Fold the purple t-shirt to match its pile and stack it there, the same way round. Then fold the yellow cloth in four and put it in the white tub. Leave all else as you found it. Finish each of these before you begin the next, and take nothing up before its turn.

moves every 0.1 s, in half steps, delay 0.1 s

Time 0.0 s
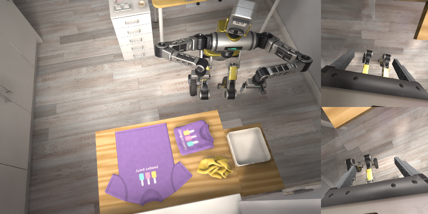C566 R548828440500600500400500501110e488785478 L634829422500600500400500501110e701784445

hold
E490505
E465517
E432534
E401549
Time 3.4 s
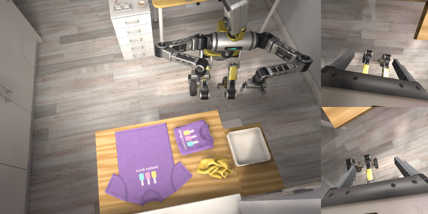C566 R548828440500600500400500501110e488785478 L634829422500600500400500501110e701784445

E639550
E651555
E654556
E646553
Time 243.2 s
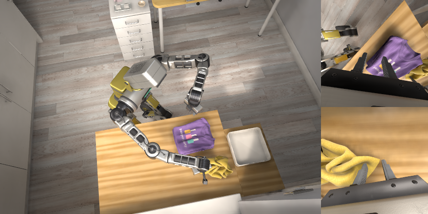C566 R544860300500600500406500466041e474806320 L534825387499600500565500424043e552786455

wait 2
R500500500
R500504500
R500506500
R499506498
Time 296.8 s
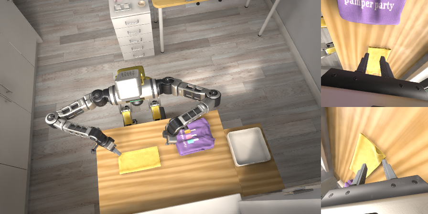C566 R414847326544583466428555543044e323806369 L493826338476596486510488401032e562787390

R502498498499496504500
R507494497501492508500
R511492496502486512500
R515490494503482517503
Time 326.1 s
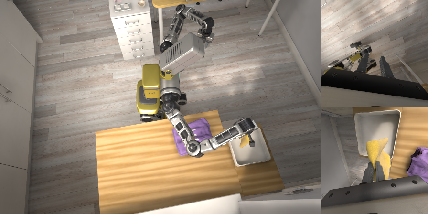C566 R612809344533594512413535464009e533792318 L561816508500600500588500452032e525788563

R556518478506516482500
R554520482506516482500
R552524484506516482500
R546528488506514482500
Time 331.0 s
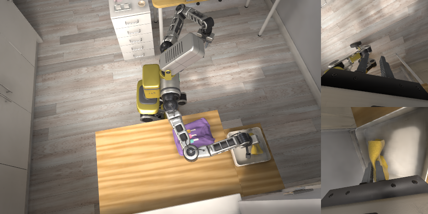C566 R627839336556582510419557485009e526802314 L561816508500600500588500452032e525788563

hold
hold
R498502500500500502500
R494506498
R488512498
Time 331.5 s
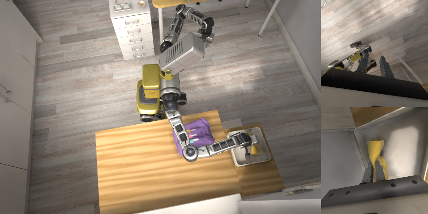C566 R626839336555583510418556484009e526802314 L561816508500600500588500452032e525788563

R484516498502502502500
R482518498502500504500
R482518496500500504500
R482518496500500504500
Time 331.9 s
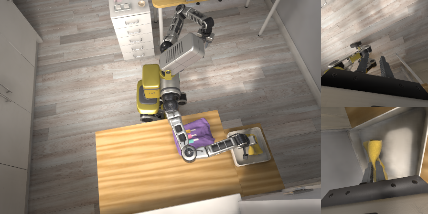C566 R623843335553584510417554485009e523803313 L561816508500600500588500452032e525788563

R482520498500500504500
R482522496500500504500
R482522496500500504500
R484522498500500504500
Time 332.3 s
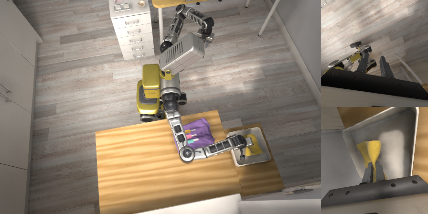C566 R619847334551586510416552484009e520804312 L561816508500600500588500452032e525788563

R484522498500500504500
R484524498500500504500
R486524498498502506500
R488520498498502506500
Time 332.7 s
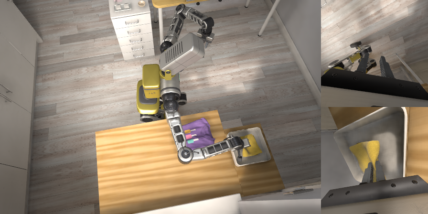C566 R615853334548587509414549484009e519805312 L561816508500600500588500452032e525788563

R490518498500500506500
R492514498
R496510500
R498504500500500502500
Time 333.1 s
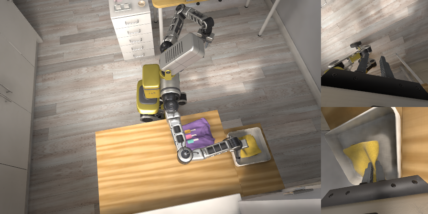C566 R614856334546588509413547484009e518805312 L561816508500600500588500452032e525788563

hold
hold
hold
R500500500500500500509
hold
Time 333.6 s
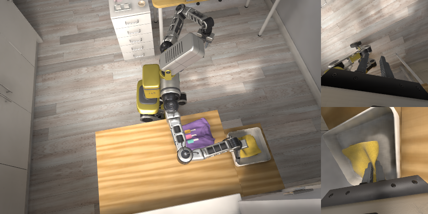C566 R613856334546589509413547484009e518805312 L561816508500600500588500452032e525788563

R498500500500500500510
R500498500500500500508
hold
hold
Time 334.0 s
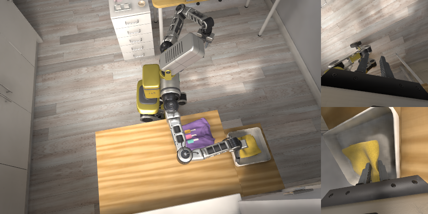C566 R613856334546588509413547484019e518805312 L561816508500600500588500452032e525788563

hold
hold
R500500500500500500507
R500498500
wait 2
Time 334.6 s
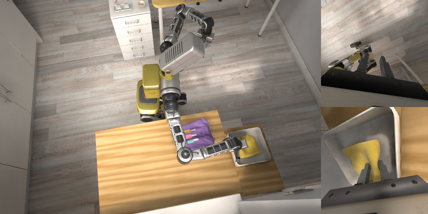C566 R613856334546588509413547484026e518805312 L561816508500600500588500452032e525788563

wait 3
R496496500
R494490500
R492482498
R488478498
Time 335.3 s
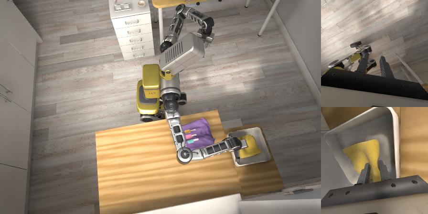C566 R613854334546588509413547484026e517805312 L561816508500600500588500452032e525788563

R484474498
R482470496
R484468496
R488470498498500502500
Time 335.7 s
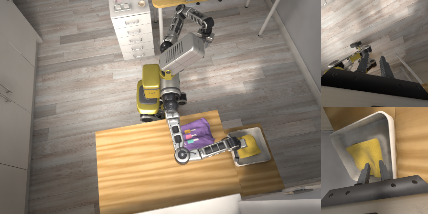C566 R609847333546588509413547484026e514804311 L561816508500600500588500452032e525788563

R494472500498500508500
R500470500498500512503
R502472500498500514500
R502472498498500514500
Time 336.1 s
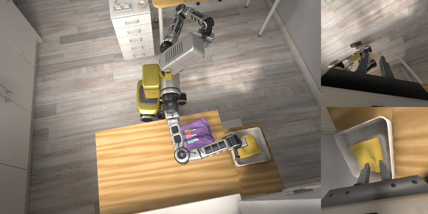C566 R608841333539592507410540483029e518803312 L561816508500600500588500452032e525788563

R504472498498502514500
R506472498496502514503e538482512
R510470500496500514500e536478512
R512472498498500514500
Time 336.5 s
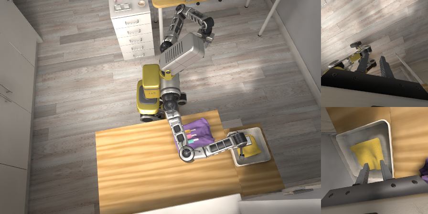C566 R609835332530595505406531483032e525799314 L561816508500600500588500452032e525788563

R512480498498500512500
R512482500498500510500
R510486500498500508500
R508490500
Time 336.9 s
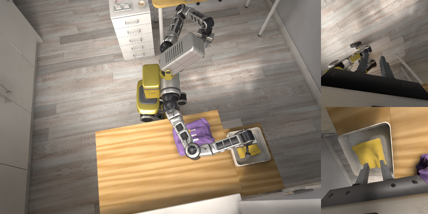C566 R612830332521598504404522482032e532797317 L561816508500600500588500452032e525788563

R504496500500500502500
hold
hold
R500492510496500500507 L500500500500500500512
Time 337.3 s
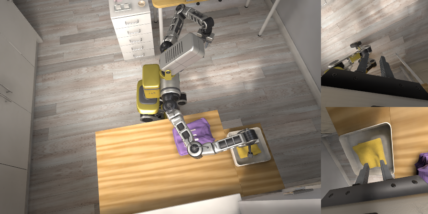C566 R612829332520598504404521482032e533796318 L561816508500600500588500452032e525788563

R502482524492498500521 L500500500500500500523
R504470542490498498500
R504464554488496498514 L500500500500500500511
R503470560486496498500
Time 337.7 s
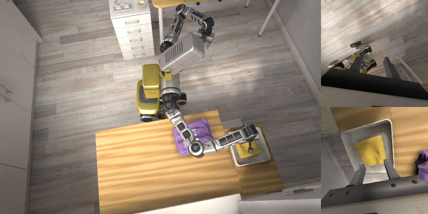C566 R613825339521598498404521480066e537794320 L561816508500600500588500452066e525788563

R505478564484496498513 L500500500500500500511
R505484564484496502500
R505490566486496506513 L500500500500500500511
R505494568486494508500
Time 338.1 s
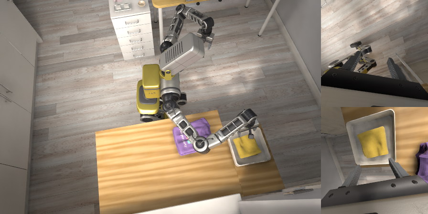C566 R614820353521597487405518475092e545790326 L561816508500600500588500452088e525788563

R505494568484494508512 L500500500500500500511
R505496566484496506500e542472546
R505498562488496506505e532462544 L500500500500500500511
R504498548490496504500e522462538
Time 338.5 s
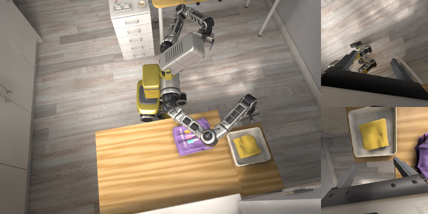C566 R615819369517596476405509469110e553784336 L561816508500600500588500452110e525788563

R502498534494498504500e514472528
R502500518498500502500e506484516
hold
hold
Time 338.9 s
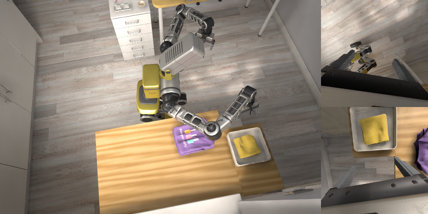C566 R615819374515595473405506468110e555780340 L561816508499600500588501452110e525788563

hold
hold
hold
hold
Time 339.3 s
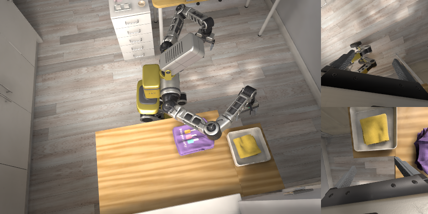C566 R615819374515595473405506468110e555780340 L561816507500600500588500452110e525788563

hold
hold
hold
hold
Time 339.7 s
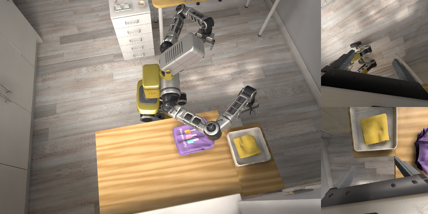C566 R615819374515595473405506468110e555780340 L561816507500600500588500452110e525788563

done
